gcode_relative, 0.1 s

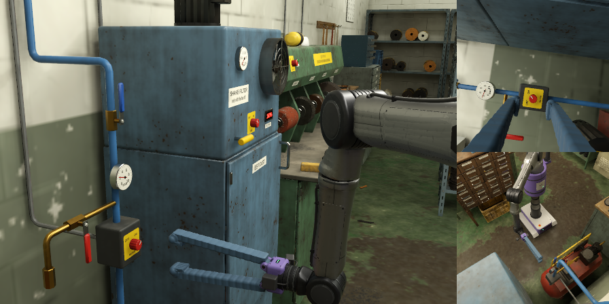R 841 -519 881, 100 -1 0, 0 -2 -100, 70. Camera 241 527 1465, 39 -89 -24, -92 -40 1

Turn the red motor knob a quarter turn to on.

G91 G1 X-0.5 Y-0.3 Z-0.7
